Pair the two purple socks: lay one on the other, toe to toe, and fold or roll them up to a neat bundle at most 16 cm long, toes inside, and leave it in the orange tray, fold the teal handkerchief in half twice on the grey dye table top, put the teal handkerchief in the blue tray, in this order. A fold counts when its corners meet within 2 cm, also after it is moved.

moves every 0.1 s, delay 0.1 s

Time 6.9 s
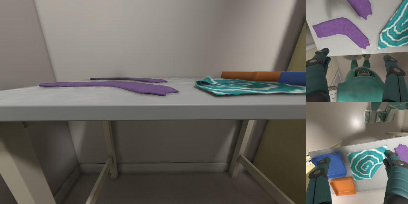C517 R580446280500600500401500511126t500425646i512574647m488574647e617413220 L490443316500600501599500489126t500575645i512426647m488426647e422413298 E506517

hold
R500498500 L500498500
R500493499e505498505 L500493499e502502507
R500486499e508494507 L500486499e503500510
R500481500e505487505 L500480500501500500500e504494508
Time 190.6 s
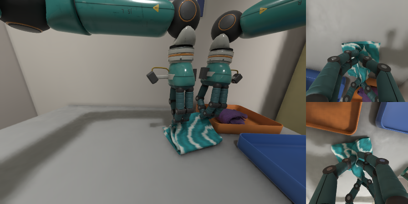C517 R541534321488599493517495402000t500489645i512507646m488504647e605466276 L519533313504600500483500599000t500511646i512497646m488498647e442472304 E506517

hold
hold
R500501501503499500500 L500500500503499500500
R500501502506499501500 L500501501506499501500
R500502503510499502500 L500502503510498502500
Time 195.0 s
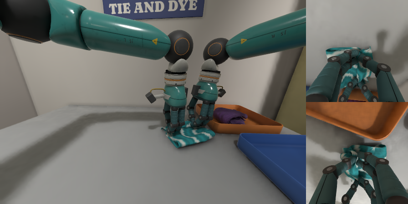C517 R539547331486599501530505405000t500489645i512507646m488504647e600473279 L517545323502599511471490595000t500510646i512497646m488498647e443476303 E506517

hold
R500498500 L500498500
R501495500499500500500 L500496500499500500500
R502490500498500499500 L501491500498500500500
R502487500497500499500 L501487500497500499500
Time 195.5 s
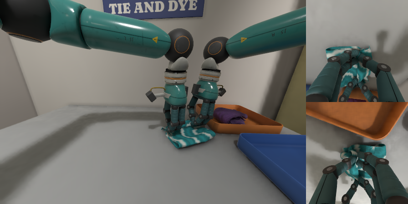C517 R539545331486599500530504405000t500489645i512507646m488504647e600473279 L517544323502599510471491595000t500510646i512497646m488498647e443476303 E506517

R501485499496500499500 L501485499496500499500
R502485498496500499500 L501485500496499499500
R502485499497500499500 L502485500497499499500
R502486500497500499500 L502486500497500499500
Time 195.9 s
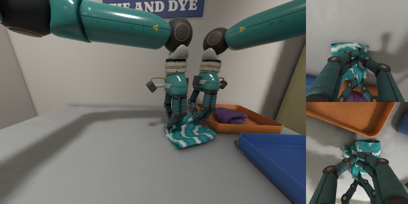C517 R540539330487599495530499404000t500489645i512507646m488504647e599470280 L518538322503600505470496595000t500510646i512497646m488498647e443473304 E506517

R501490500497500499500 L501490500497500499500
R501493500 L501494500
L501497500
hold
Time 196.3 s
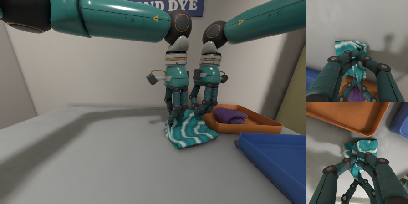C517 R540535330488599492530496405000t500489645i512507646m488504647e598468281 L518534322504600502470499595000t500510646i512497646m488498647e443472304 E506517

hold
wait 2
R501498496 L500498496
R503496491e507493496 L502496491
R505494484 L504493485
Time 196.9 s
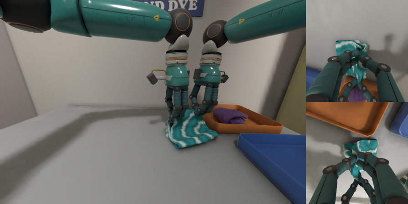C517 R540534329488599492530495405000t500489645i512507646m488504647e599467280 L519533322504600502470499595000t500510646i512497646m488498647e443471304 E506517

R506494478501501500500 L506493478502501500500
R507496474505501502500 L508496474505501501500
R508500473508500503500 L508500473507500502500
R508504476510500503500 L508503476510500503500
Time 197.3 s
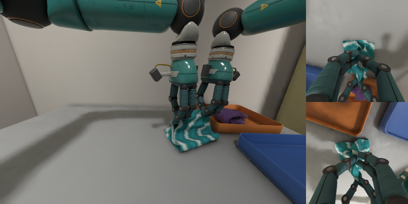C517 R543532321487599495529499404000t500489645i512507646m488504647e607464275 L521531313504600506471496596000t500510646i512497646m488498647e444469304 E506517

R506506482512500503500 L506505482512500504500e516491499
R503507493513500504500 L503507493514500505500
R500507504515500505500 L499507504515500505500
R498507512516500505500 L497508511516500505500
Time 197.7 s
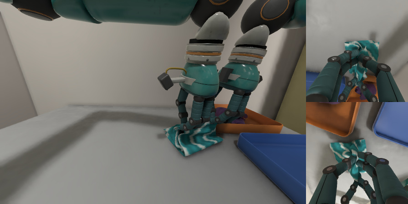C517 R545534314482598513528518406000t500489645i512507646m488504647e617464265 L523533306498597523472477593000t500510646i512497646m488498647e450466303 E506517

R497507515516500505500 L497508515516500505500
R497507516514500505500 L496507516514500505500
R497508516512500504500 L496507516512500504500
R497508516509500503500 L496508515509500503500
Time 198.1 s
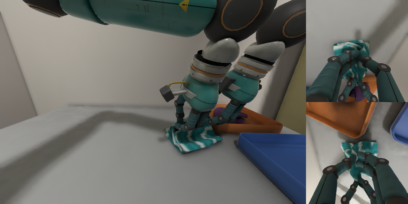C517 R544537320475590535526541413000t500489645i512507646m488504647e621467261 L522536312491589545474455585000t500510646i512497646m488498647e456465302 E506517

R497508514506500502500 L496509514506500502500
R498509511501500500500e494503506 L497509511501500500500
R499510508496500498500 L498509508496500498500
R499508505490500497500 L499509504490500497500
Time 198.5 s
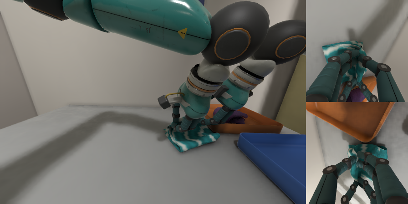C517 R542541326473586542525549416000t500489645i512507646m488504647e620471263 L520540319489584553476446581000t500510646i512497646m488498647e457467302 E506517

R499509500485500496500 L499509500485500496500
R500506500484500495500 L499506499483500495500
R500505500484500494500 L499505499483500494500
R500504499484500494500 L500504500484500494500
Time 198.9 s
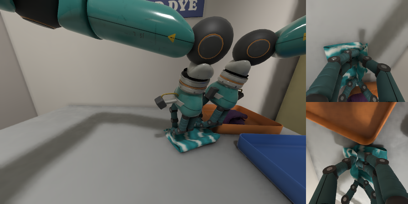C517 R542545327478594525527531409000t500489645i512507646m488504647e614471269 L520544319494593535473465590000t500510646i512497646m488498647e451471303 E506517

R500504499485500495500 L500504500485500495500
R500504500489500497500 L500504499489500497500
R500502500493500498500 L500502499493500498500
R500501500496500499500
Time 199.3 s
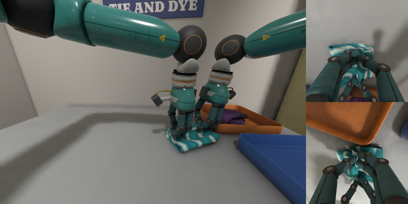C517 R542547326484599504529509405000t500489645i512507646m488504647e606472275 L520546318501599514471486595000t500510646i512497646m488498647e446474303 E506517

R500500500
hold
hold
R500499502501500500500
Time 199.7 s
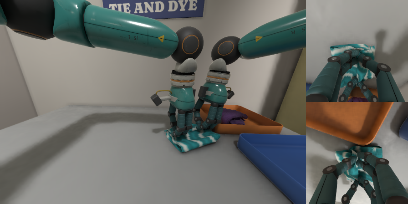C517 R542547326485599501529505404000t500489645i512507646m488504647e605472276 L520546318502599512471489595000t500510646i512497646m488498647e446475303 E506517

R500498504
R499499506
R497500507499500499500
R498502507498500499500
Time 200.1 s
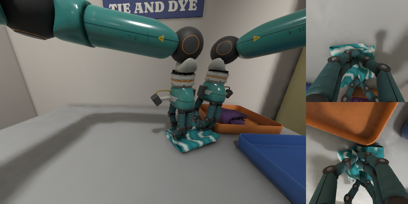C517 R542547328485599501529506405000t500489645i512507646m488504647e604472277 L521546318502599512471489595000t500510646i512497646m488498647e446475303 E506517

R499503505497500499500
hold
hold
hold
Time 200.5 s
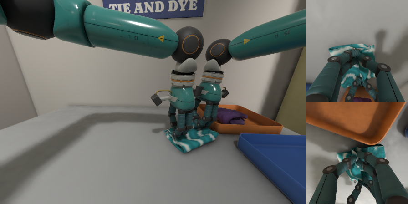C517 R541547329486599498530502404000t500489645i512507646m488504647e601473279 L521546318502599512471489595000t500510646i512497646m488498647e446475303 E506517

R500500501t500511495i500493497m500490496 Lt500488494i500506496m500509495
Rt500505497i500499498m500498497 Lt500495497i500499499m500501498
Rt500498499i500506500m500507499 Lt500503499i500491500m500491499
Rt500495500i500508500m500510499 Lt500506500i500488501m500488500
Rt500493501i500507501m500511500 Lt500507501i500488501m500488500
Rt500496501m500506501 Lt500504501i500494501m500493501
